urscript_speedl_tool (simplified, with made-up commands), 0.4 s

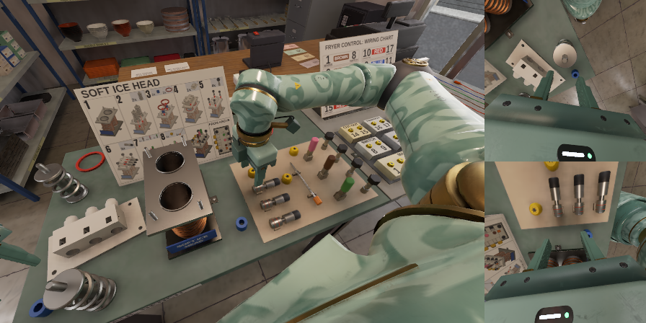R 24 378 285, 0 100 1, 48 0 -88, 57. L -340 315 44, -1 100 1, -40 0 -92, 44. Base. Camera 515, 0 76 65, 100 0 0

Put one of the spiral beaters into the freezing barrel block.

right: speedl(in_tool([-0.114, 0.115, 0.145, 0.00, -0.02, -0.25]), a=5)
right: rq_move(123)
left: speedl(in_tool([0.042, -0.012, 0.017, 0.00, 0.00, 0.00]), a=5)
left: rq_move(153)
set_base([0.000, 0.000, 0.000])
